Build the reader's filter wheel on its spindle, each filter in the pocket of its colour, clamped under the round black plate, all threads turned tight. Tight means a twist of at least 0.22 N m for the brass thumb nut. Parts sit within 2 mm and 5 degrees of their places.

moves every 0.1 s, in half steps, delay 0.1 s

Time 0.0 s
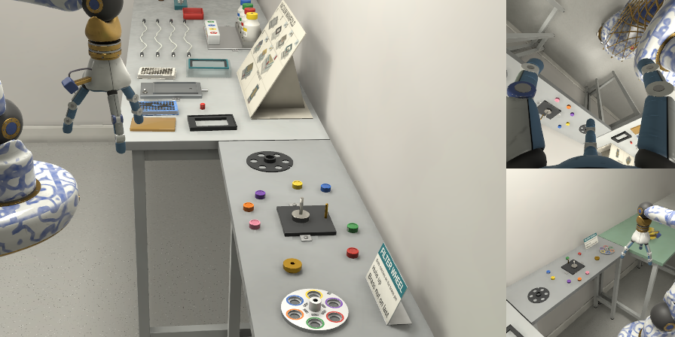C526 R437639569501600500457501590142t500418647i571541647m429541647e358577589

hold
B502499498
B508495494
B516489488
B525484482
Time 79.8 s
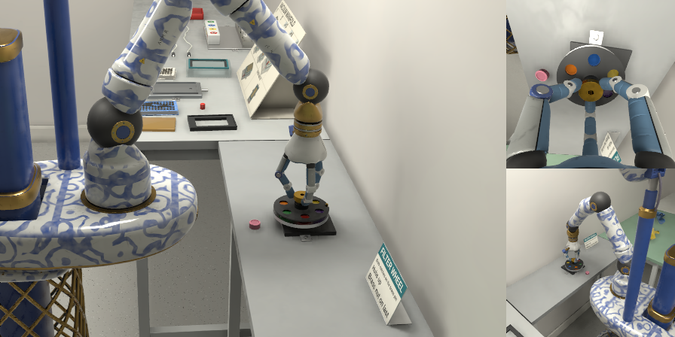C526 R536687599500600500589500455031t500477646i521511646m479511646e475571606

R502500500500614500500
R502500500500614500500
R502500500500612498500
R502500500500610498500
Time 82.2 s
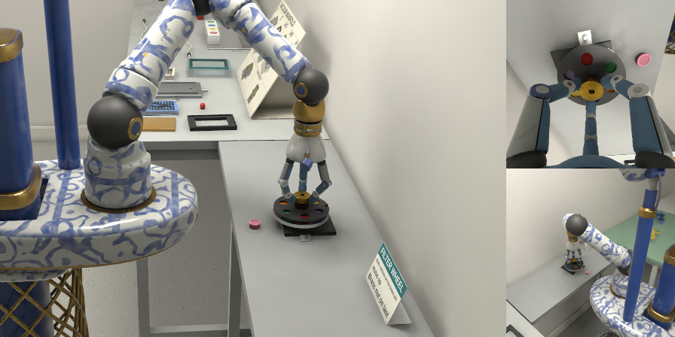C526 R536688599500600500415500553035t500475646i524513647m478513647e475588639

R500500500t500495500i503502500m495503500
Ri503503499m496502500
Ri502502499
hold
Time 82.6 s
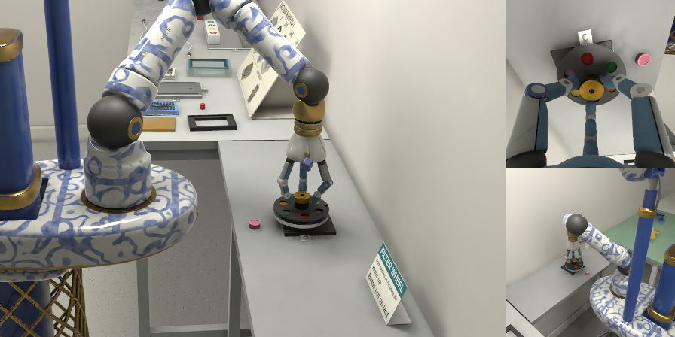C526 R536688600500600500415500553044t500471646i527515647m474515647e475588639

R500500500500496500500t500499500
R500500500500484500500e500502500
R500502498500466500500
R498502498500434500500
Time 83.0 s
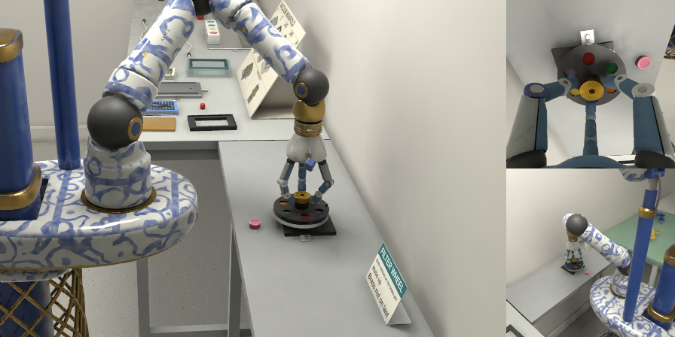C526 R536688599500600500409500541045t500470646i527515646m474515647e475588638

R498500500500406500500
R500500500500394500500
R500500500498392500500
R500500500498390500500
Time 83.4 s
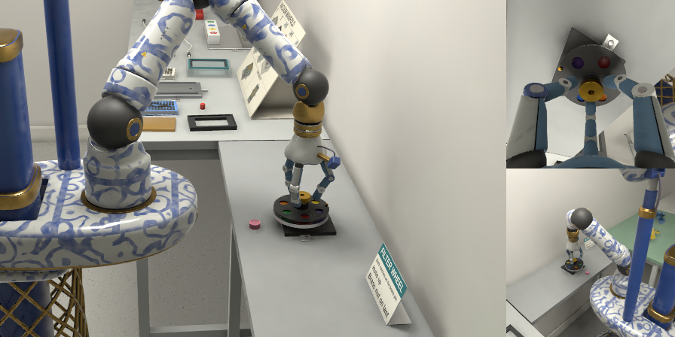C526 R536688600500600500405500467045t500470646i527515646m474515647e474581630

R500498498500392502500
R500498498500392502500
R500500500500390500500
R500500500500392500500e500484468
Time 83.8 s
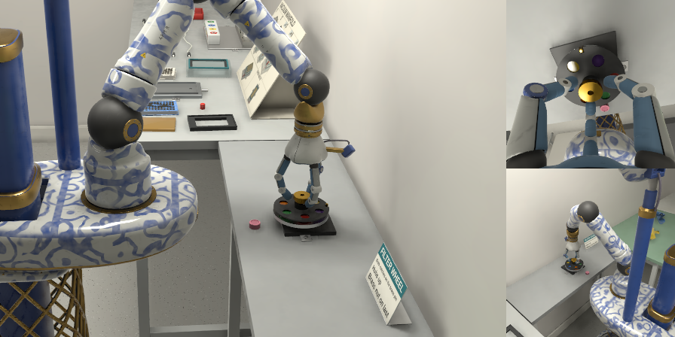C526 R536688599500600499459500409045t500470646i527515646m474515647e474577621

R500500500502390500500
R500500500502392500500
R500500500500390500500
R500500500500392500500
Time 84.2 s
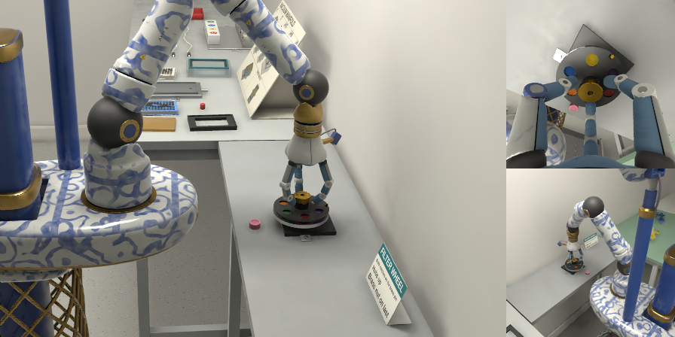C526 R536688599501600500539500408045t500470646i527515646m474515647e474573614

R500500500500392502500
R500498500500390502500
R500498500500392500500
R500500500500390500500
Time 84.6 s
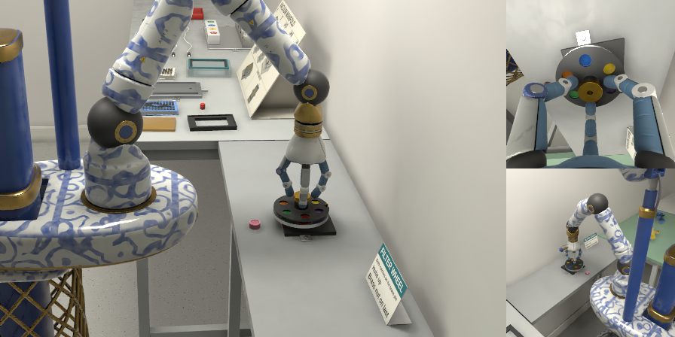C526 R536688599500600500594500465045t500470646i527515646m474515647e475572607

R500500500500390500500e502496482
R500500500500392502500
R500500500500392502500
R500500498500390500500
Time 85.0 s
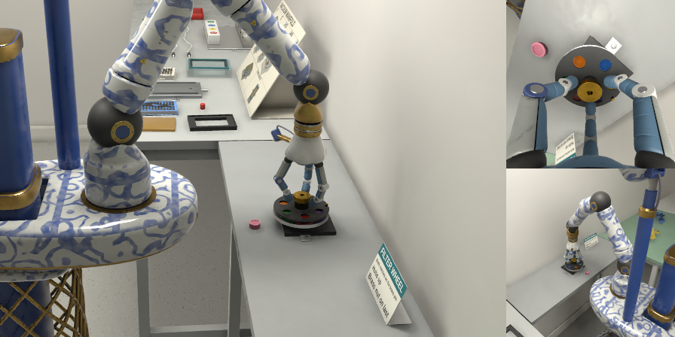C526 R536688599500600500590500544045t500470646i527515646m473515647e475571602

R500500500500390500500
R500500500500392500500
R500500500500390502500
R498500500500392502500
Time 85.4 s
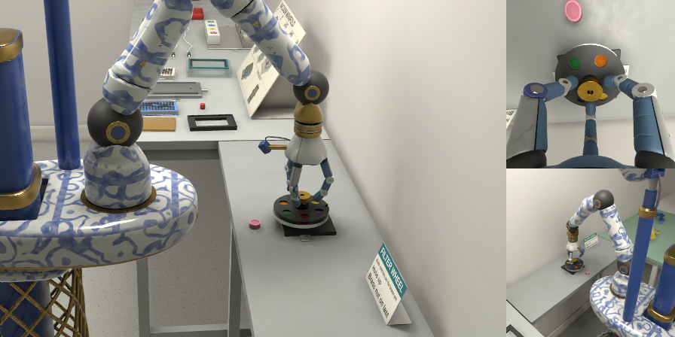C526 R536688599500600500528500596045t500470646i527515646m474515647e476570597

R500500500500392500500
R500498500500392500500
R500498500500390500500
R500500500500392500500e502500486
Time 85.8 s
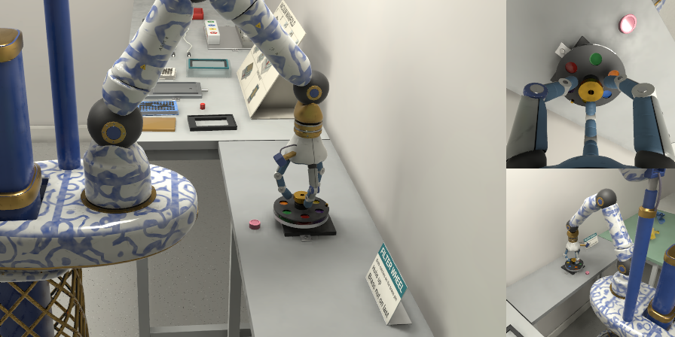C526 R536688599500600500450500586045t500470646i527515646m473515647e476570592

R500500500500390502500
R498500500500390502500
R500500500500400500500
R500500500502436500500
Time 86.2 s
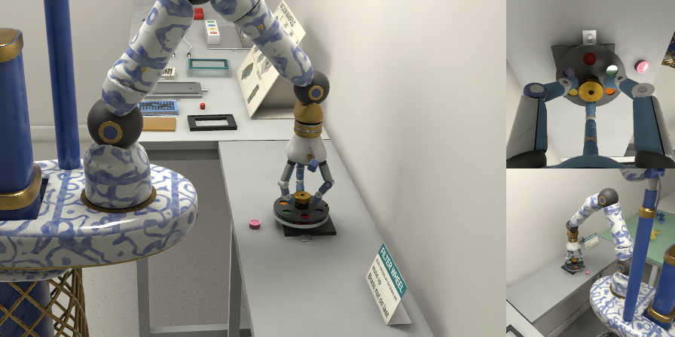C526 R536688599500600500403500524045t500470646i527515646m473515647e477570588

hold
R500500500500498500500
Rt500502500i498499500m503498499
R500500500500500500500t500504500i496498500m505497499
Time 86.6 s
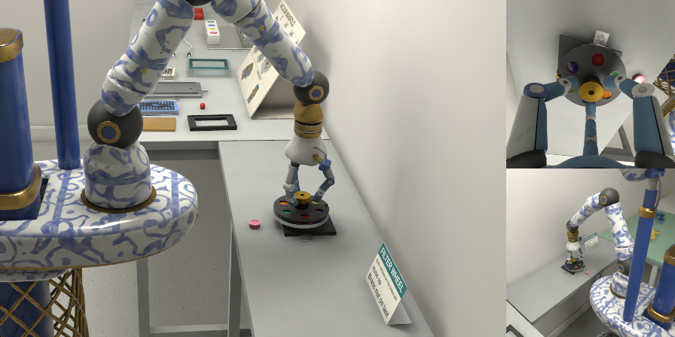C526 R536688600500600500401500515044t500470646i527515646m474515647e477571588

Rt500504500m505497500
Rt500504500i496498500m504498500
Rt500504500i496498500m504498500
Rt500504500i496498500m504497500
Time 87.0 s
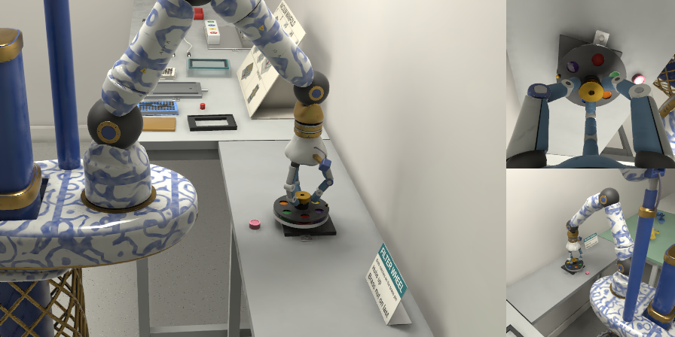C526 R536688599500600500401500514034t500475646i523513647m479512647e477571588

Rt500499500i499500500m501500500
Rt500505498i492495497m508495497
Rt500512495i484491492m516491492
Rt500516493i479488489m521488488
R500498500500508500500
R500498500500546500500
R500498500500588500500
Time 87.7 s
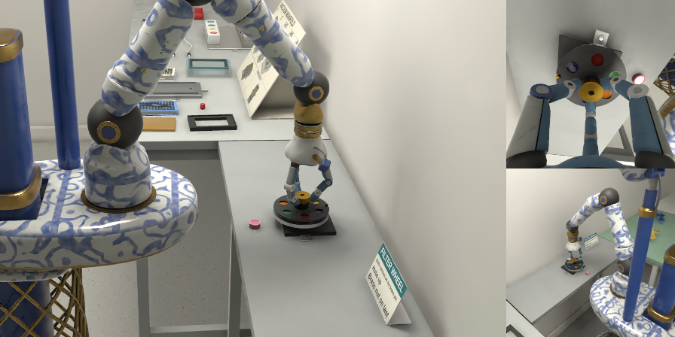C526 R536688599500600500402500521031t500477646i522512646m481512646e477571588

R500498500500608500500
R500498500500612500500i480490490m519489490
R500498500500612500500
R498498500498612500500
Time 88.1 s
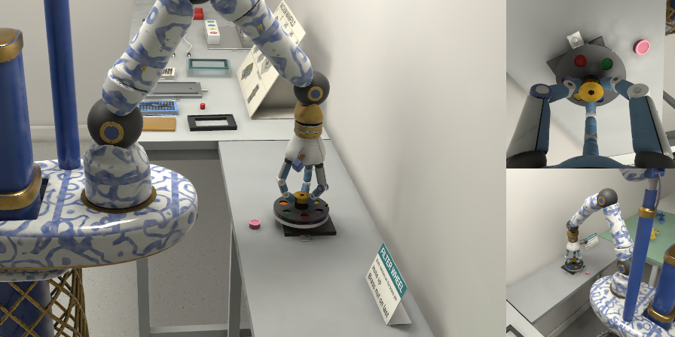C526 R536688599500600500447500585031t500477646i522512646m481512646e476570593

R498498500498610500500e496500529
R498498500500612500500
R498498500500612498500
R500498500500614500500
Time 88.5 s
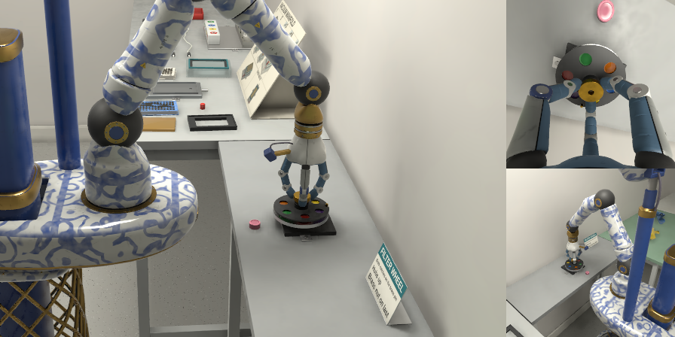C526 R536688599500600500526500597031t500477646i522512646m481511646e476570598

R500496502500612500500
R500496502500610500500
R500498502500612498500
R500496502500612498500
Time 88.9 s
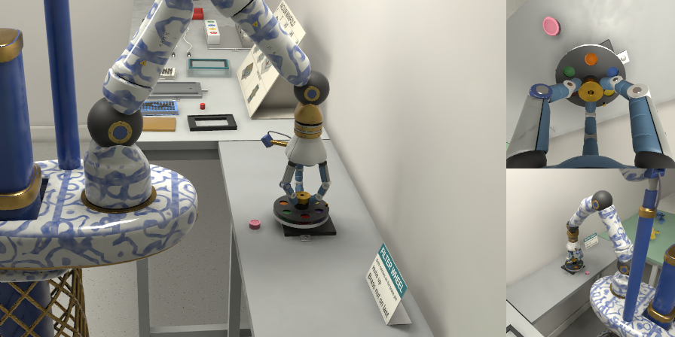C526 R536688599500600500589500545031t500477646i521512646m480511646e476571602

R500496502500612500500e496504531
R502496502500612500500
R502496502500612498500
R502496502500612498500
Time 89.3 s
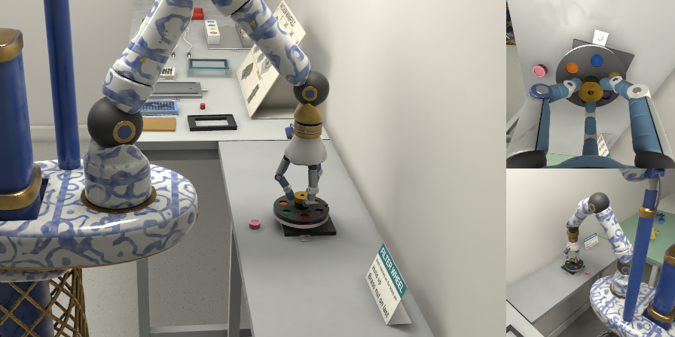C526 R536688599500600500593500464031t500476646i521512646m480511646e475572609

R502496502500612500500
R502496502500610500500
R502496502500610498500
R502496500500612498500e497512539
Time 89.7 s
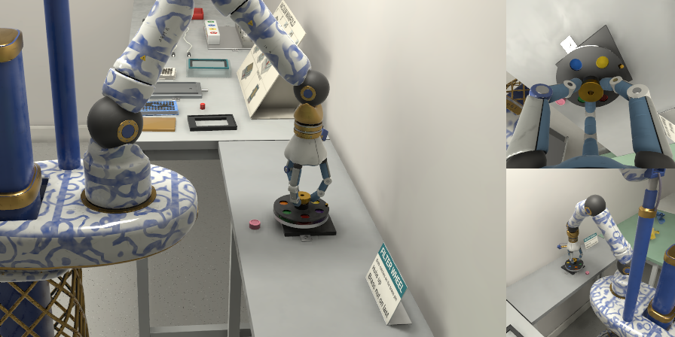C526 R536688599500600500536500407031t500477646i521512646m480511647e475574615

R502496500500612498500
R502496500500612500500
R502496500500612500500m520488489
R502496500498610500500
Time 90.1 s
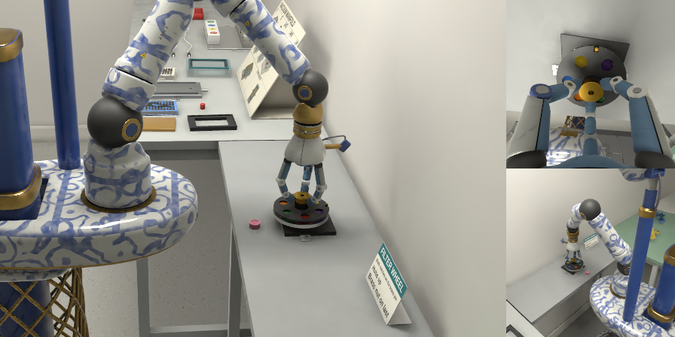C526 R536688600500600501454500411031t500477646i521512646m480511647e475577623

R502494500498612498500
R502494500500612498500
R502494498500612498500
R502494498500612500500
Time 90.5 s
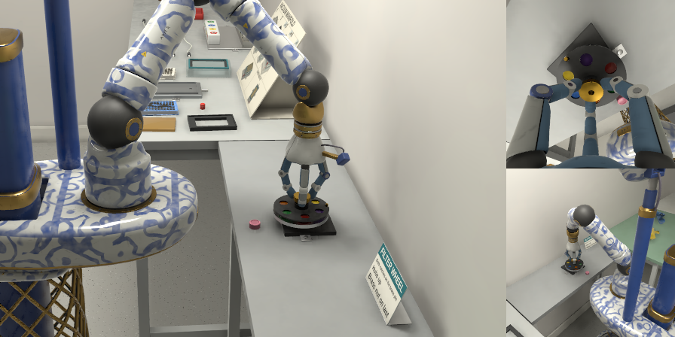C526 R536688600500600500403500474031t500477646i521513646m480511647e475583632

R502494500500612500500
R502494500500604500500e502544550
R500494500500564500500
R500494500500524500500
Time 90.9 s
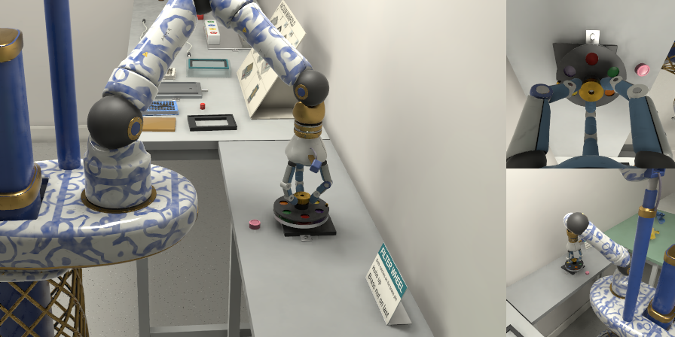C526 R536689600500600500413500548031t500477646i521512646m480512646e475590640

R500494498
hold
Rt500511496i484492493m515491492
Rt500504499i494497498m505497498
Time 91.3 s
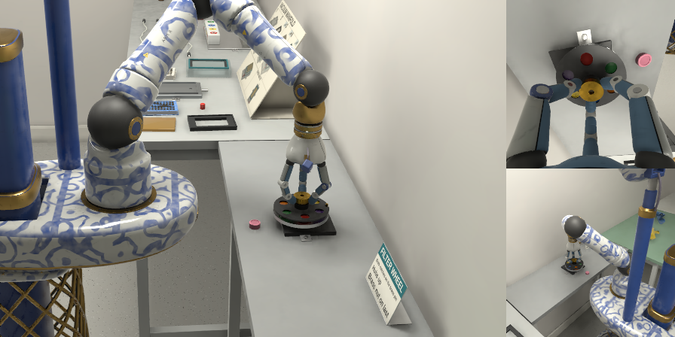C526 R536689600500600500415500553031t500477646i522512647m480512647e475590641

Rt500499500i501500500m499500500
Ri501500500m499500500
Rt500498499i501501499m499501499
Rt500498499i501501499m499501499
R500500500t500495500i503502500m495503500
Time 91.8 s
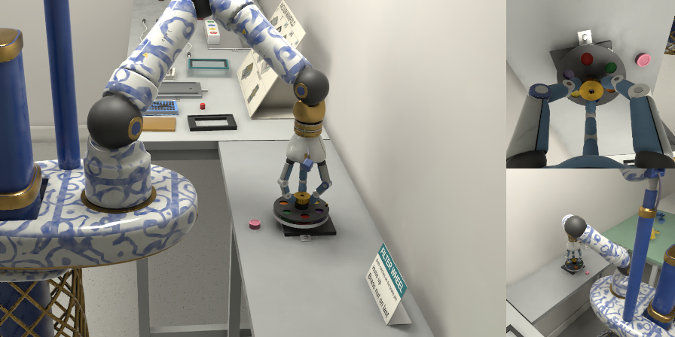C526 R536688599500600500415500553036t500475646i524513647m478513647e475590641

Ri503502500
Rt500497501i502501500
hold
R500500500500498500500
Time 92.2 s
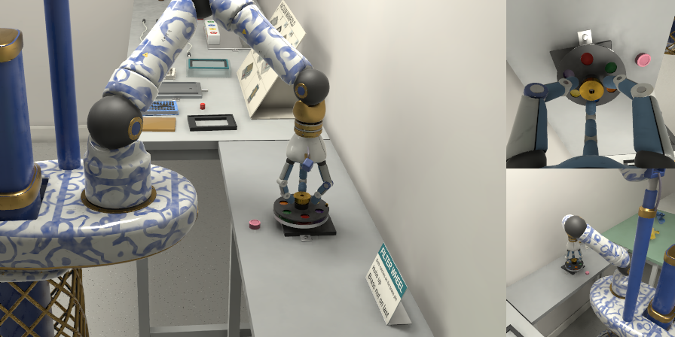C526 R536688599500600500415500553044t500470646i526515646m474516647e475590640

R500500500500484500500
R500502500500464500500
R500502500500434500500t500499500
R500500498500406500500e496474472
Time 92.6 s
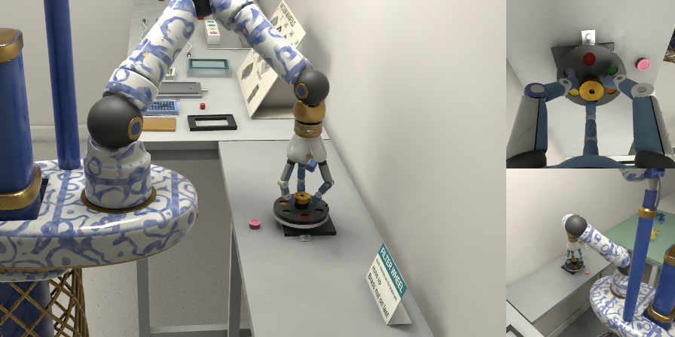C526 R536688600500600500406500535044t500470647i526515646m474516647e475588638

R500498498500394500500
R498500500500392500500
R500500500500392500500
R500500500500392500500
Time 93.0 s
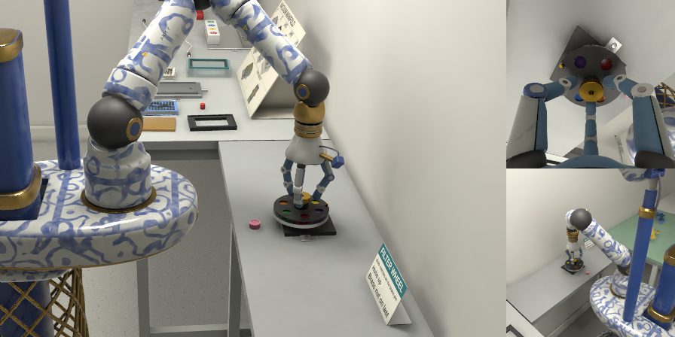C526 R536688599500600500409500458045t500469647i526515646m474516647e475581630

R500500500500390500500
R500498500500390500500
R500498500500390500500
R500500500500392500500
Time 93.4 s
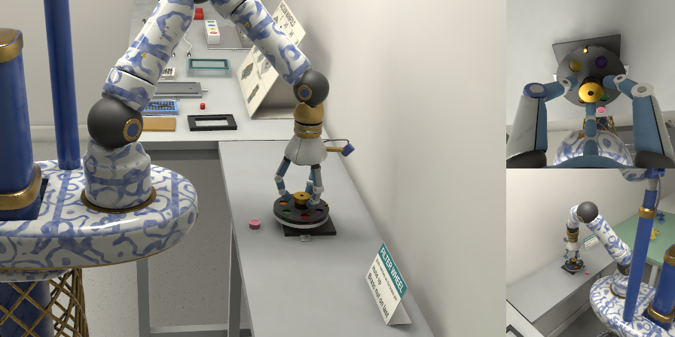C526 R536688599500600500468500405045t500469647i527515646m474516647e475576621

R500500500500390500500e502486469
R498500500500392500500
R500500500500392502500
R500500498500392502500
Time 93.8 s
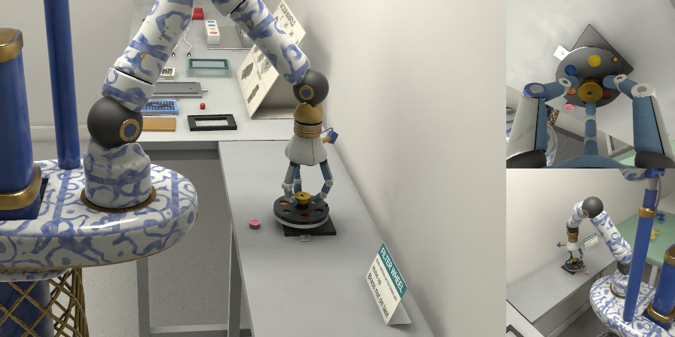C526 R536688600500600500548500412045t500469647i527515646m474516647e475573614

R500500498500392500500
R500498500500390500500
R500498500500392502500
R500500500500390502500
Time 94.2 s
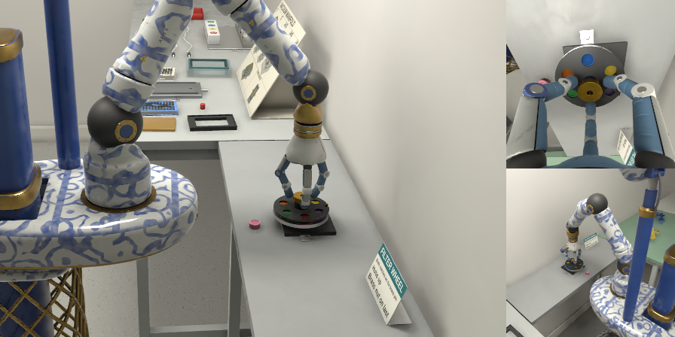C526 R536688599500600500597500475045t500469647i527515646m474516647e475572607

R500500500500390500500e499498480
R500500500500392500500
R498500502500392502500
R500500500500392502500
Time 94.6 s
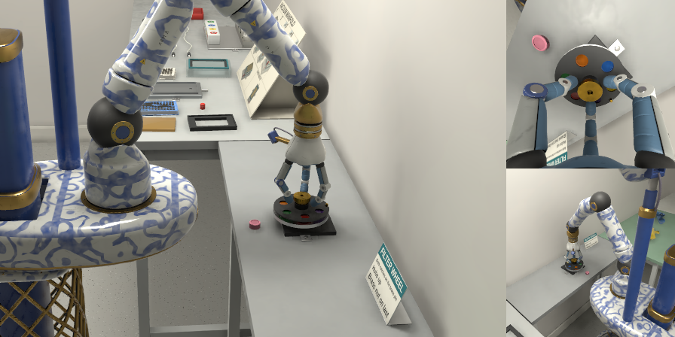C526 R536688599500600500585500553045t500469647i527515646m474516647e475571602

R500500500500390500500
R500498500502390500500
R500498500500390502500
R500500500500392502500
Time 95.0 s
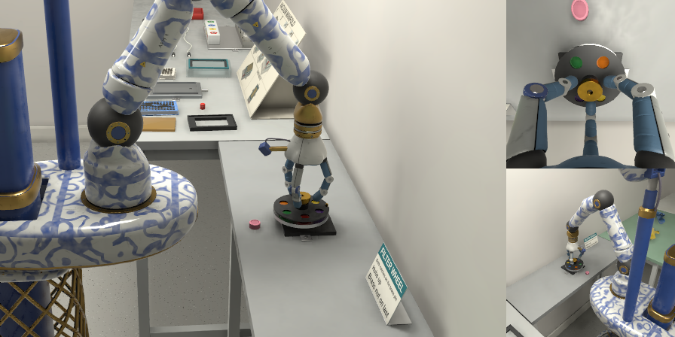C526 R536688599500600500518500598045t500469647i527515646m474516647e476571597

R500502500500392500500
R500500498500390500500
R498500500500392500500e502498486
R500500500500392500500
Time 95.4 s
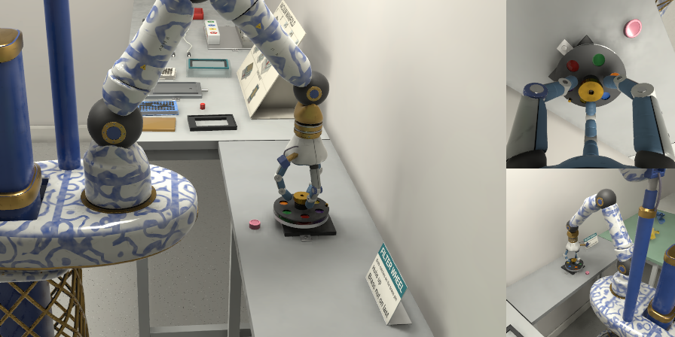C526 R536688599500600500441500581045t500469647i527515646m474516647e476570592

R500500500500390500500
R500500498500398500500
R500500500500436500500
hold
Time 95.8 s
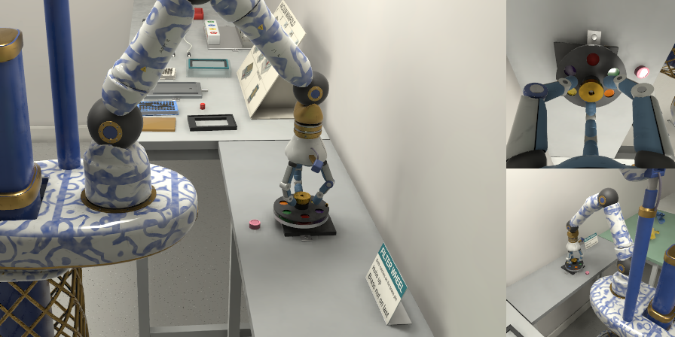C526 R536688599500600500402501518045t500469647i527515646m474516647e477570589

hold
Rt500503500i498499500m503498500
Rt500505500i496498500m505497500
Rt500505500
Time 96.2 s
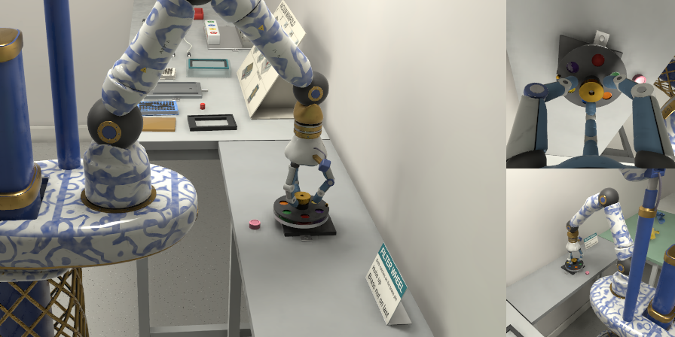C526 R536688599501600500401501515041t500472647i525514646m476514647e477570588

Rt500505500i496498500m505497500
Rt500505500i496498500m505497500
Rt500505500i500501500m501499499
Rt500503498i495497498m505496497
Rt500509496i487493494m513492493
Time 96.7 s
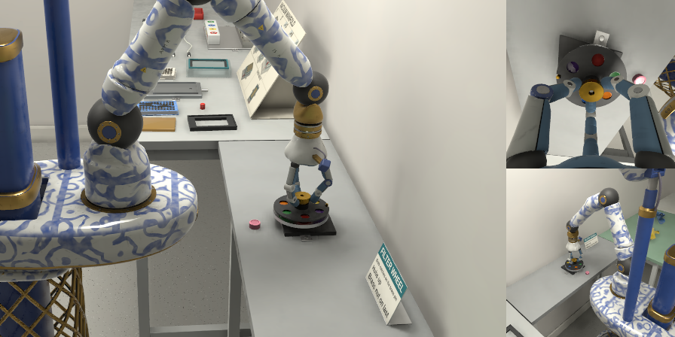C526 R537688599501600500401501515034t500476647i523513647m478513647e477570589

Rt500513494i481489491m519489490
Rt500511496i485492494m515491493
R500498500500506500500m515491493
R500498500500546500500t500511495i485492493
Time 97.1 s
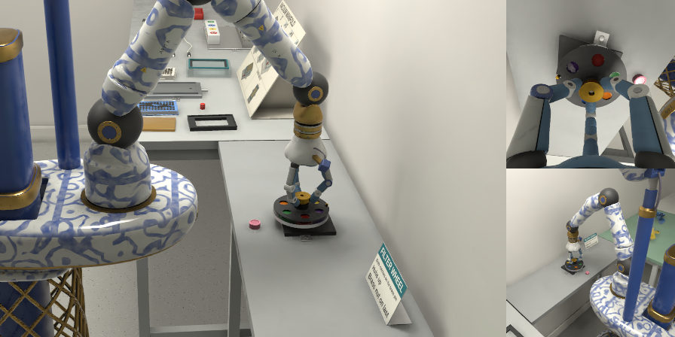C526 R536688599501600500401501516032t500477646i522512646m480512646e477570589

R500498500500588500500m516491493
R500498500500608500500t500512495i483491492m517490492
R500498500500612500500t500514494i481490491m519489491
R498498500500612500500t500515493i479490489m520488489
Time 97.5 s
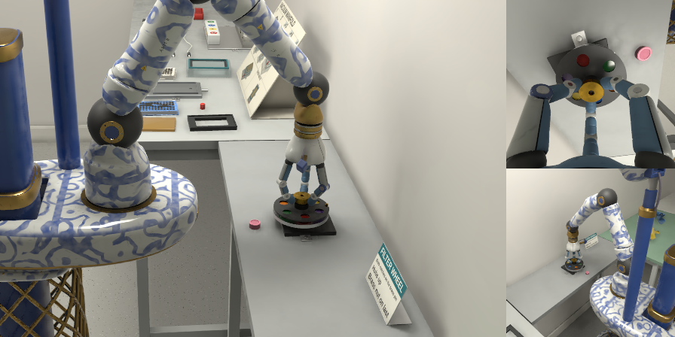C526 R536688599500600500438500578031t500477646i522512646m480512646e477570592

R498498500500610500500e495500527
R500498500500612500500i480490490
R500496502500612500500
R500496502500612498500
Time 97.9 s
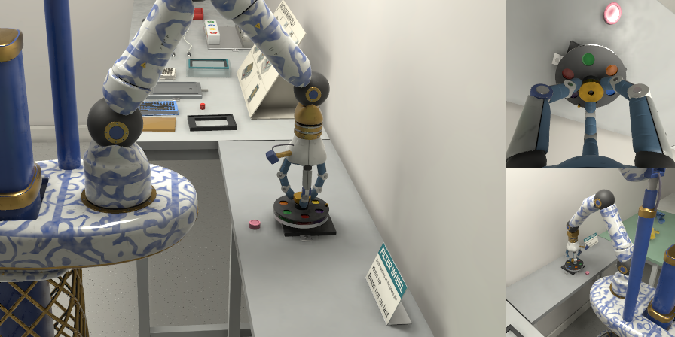C526 R536689599500600500516500599031t500477646i522512646m480511646e476571598

R500498502500612498500
R500496502500612500500
R500496502500610500500
R500496502500610500500
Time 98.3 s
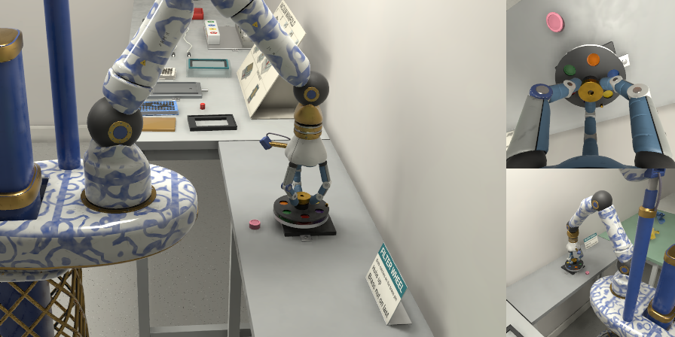C526 R536689599500600500584500554031t500476646i521511646m480511646e476571602

R500496502500610498500
R500496502500610498500e496504531
R500496502500612500500t500516493m521490490
R502496502500612500500
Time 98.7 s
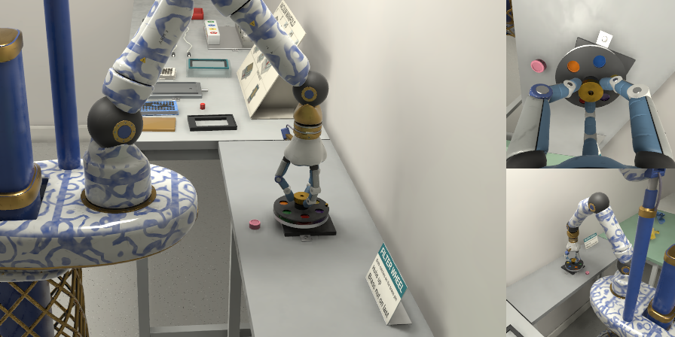C526 R536689599500600500597500474031t500477646i521512646m479511646e475572608

R502496502500612498500
R502496502500612498500
R502496500500612498500
R502496500500612498500e497512537
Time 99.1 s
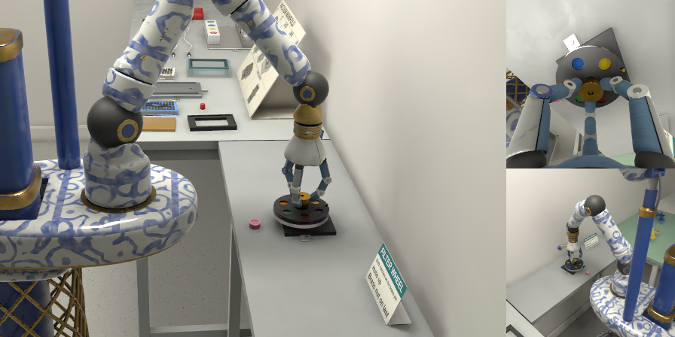C526 R536689599500600500545500411031t500477646i521512646m479511647e475574614

R502496500500610500500
R502496500500612500500
R502496500500614498500
R502496500500612498500
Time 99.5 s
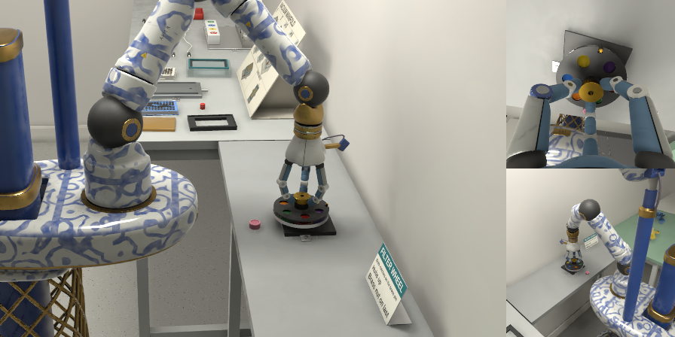C526 R536689600500600500463500407031t500477646i521512646m479512647e475577622

R502494498500610500500
R502494498500612500500i482488490m522489488e498526547
R502494498498610498500
R500494500498612498500
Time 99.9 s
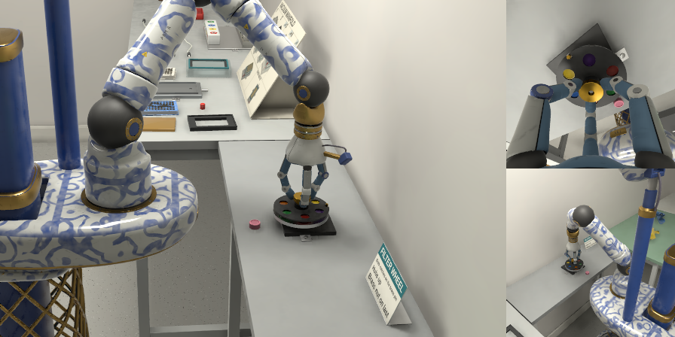C526 R536689600500600500407500464031t500477646i521512646m480512647e475583632

R500494498500612500500
R502494498500612500500
R502494498500604500500
R500494498500564500500i479490490m520488489
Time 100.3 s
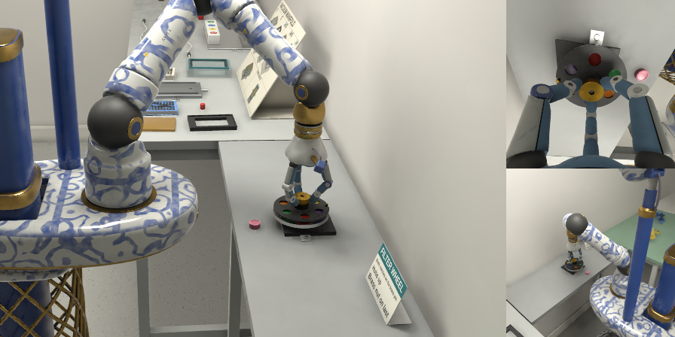C526 R536689600500600500410500543031t500477646i523511646m481513647e476590640

R500494498500524500500
hold
hold
Rt500511495i484492492m515490492
Rt500504499i494497498m505497498
